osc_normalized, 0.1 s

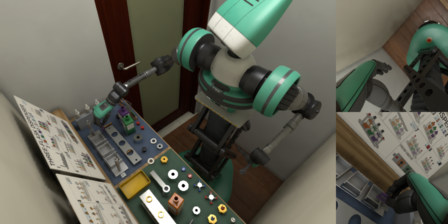R 503 -390 981, 21 -16 -96, 98 -4 22, 0, tips 15 40 124, 24 53 125, 6 53 125, -10 43 56, -22 42 51. L 26 209 834, -37 -74 -56, 25 -66 71, 96, tips 15 12 123, 21 -106 124, 4 -106 125, -13 -107 122, -28 -104 102. Base. Camera 716 332 1846, -45 -47 -76, -72 70 0

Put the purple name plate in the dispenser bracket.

[0.005, 0.004, -0.056, 0.000, 0.000, 0.000, 1.00, 0.000, 0.000, 0.000, 0.000, 0.000, 0.000, 0.000, 0.000, 0.000, 0.000, 0.000, 0.000, 0.000, 0.000, 0.000, 0.000, 0.000, 0.000, 0.000, 0.000, 0.000, -1.00, 0.000, 0.000, 0.000, 0.000, 0.000, 0.000, 0.000, 0.000, 0.000, 0.000, 0.000, 0.000, 0.000, 0.000, 0.000, 0.000, 0.000, 0.000]
